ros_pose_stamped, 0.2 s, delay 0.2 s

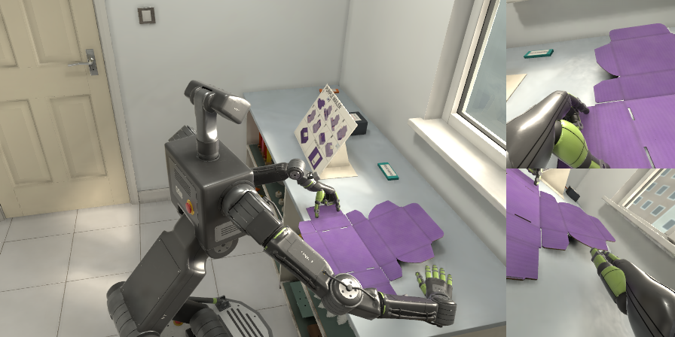R 528 -518 764, 30 18 -94, 70 62 35, 30, tips 55 104 74, 27 144 97, 4 153 102, -18 145 97, -40 123 85. L 515 -32 782, -6 -47 -88, -100 6 4, 62, tips 13 9 123, 12 -93 126, 6 -44 74, -10 -40 66, -21 -39 59. Base. Camera -444 -1024 1905, 43 70 -56, 86 -52 1
right_pose: {position: {x: 0.5282, y: -0.5177, z: 0.7638}, orientation: {x: 0.408, y: 0.895, z: 0.149, w: 0.102}}
right_gripper: {position: 0.0297}
right_thumb: {thumb_x: 0.0550, thumb_y: 0.1038, thumb_z: 0.0744}
right_index: {index_x: 0.0268, index_y: 0.1436, index_z: 0.0969}
right_middle: {middle_x: 0.0041, middle_y: 0.1533, middle_z: 0.1023}
right_ring: {ring_x: -0.0176, ring_y: 0.1451, ring_z: 0.0974}
right_little: {little_x: -0.0398, little_y: 0.1229, little_z: 0.0854}
left_pose: {position: {x: 0.5153, y: -0.0319, z: 0.7818}, orientation: {x: 0.669, y: -0.701, z: 0.155, w: 0.190}}
left_gripper: {position: 0.0621}
left_thumb: {thumb_x: 0.0132, thumb_y: 0.0086, thumb_z: 0.1230}
left_index: {index_x: 0.0123, index_y: -0.0931, index_z: 0.1259}
left_middle: {middle_x: 0.0063, middle_y: -0.0440, middle_z: 0.0744}
left_ring: {ring_x: -0.0098, ring_y: -0.0399, ring_z: 0.0659}
left_little: {little_x: -0.0211, little_y: -0.0389, little_z: 0.0592}
base: {forward: 0.0000, left: 0.0000, turn_left: 0.000}

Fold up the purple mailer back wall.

right_pose: {position: {x: 0.5546, y: -0.5277, z: 0.7217}, orientation: {x: 0.459, y: 0.866, z: 0.127, w: 0.155}}
right_gripper: {position: 0.0293}
right_thumb: {thumb_x: 0.0550, thumb_y: 0.1038, thumb_z: 0.0745}
right_index: {index_x: 0.0269, index_y: 0.1437, index_z: 0.0968}
right_middle: {middle_x: 0.0042, middle_y: 0.1531, middle_z: 0.1019}
right_ring: {ring_x: -0.0174, ring_y: 0.1445, ring_z: 0.0971}
right_little: {little_x: -0.0398, little_y: 0.1222, little_z: 0.0858}
left_pose: {position: {x: 0.4731, y: -0.0641, z: 0.7907}, orientation: {x: 0.744, y: -0.576, z: 0.262, w: 0.213}}
left_gripper: {position: 0.0659}
left_thumb: {thumb_x: 0.0152, thumb_y: 0.0090, thumb_z: 0.1240}
left_index: {index_x: 0.0149, index_y: -0.1014, index_z: 0.1249}
left_middle: {middle_x: 0.0064, middle_y: -0.0445, middle_z: 0.0750}
left_ring: {ring_x: -0.0098, ring_y: -0.0400, ring_z: 0.0657}
left_little: {little_x: -0.0208, little_y: -0.0389, little_z: 0.0592}
